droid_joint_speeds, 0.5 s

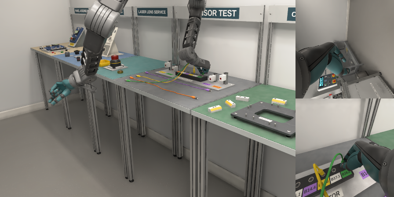R joints 21 50 -109 98 -148 90 70, 54 -414 60, 25 -52 -82, -89 -46 2, 0, tips 17 38 124, 16 58 127, 7 46 62, -10 43 55. L joints 8 48 -57 81 -44 -48 53, 471 435 99, 35 73 -58, -90 43 0, 15, tips 15 -26 124, 15 -68 126, 6 -44 75, -10 -40 66. Torso joints 674. Base. Camera -573 1277 539, 50 -80 -34, -86 -51 -6

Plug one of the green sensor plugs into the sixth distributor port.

[0.02, 0.06, 0.00, 0.08, -0.01, 0.03, 0.01, 1.00, 0.000, 0.000, 0.000, 0.000, 0.000, 0.000, 0.000, 0.000, 0.000, 0.000, 0.000, 0.000, 0.00, -0.01, 0.00, 0.00, 0.00, 0.00, 0.00, 0.85, 0.000, 0.000, 0.000, 0.000, 0.000, 0.000, 0.000, 0.000, 0.000, 0.000, 0.000, 0.000, 0.001, 0.000, 0.000, 0.000]
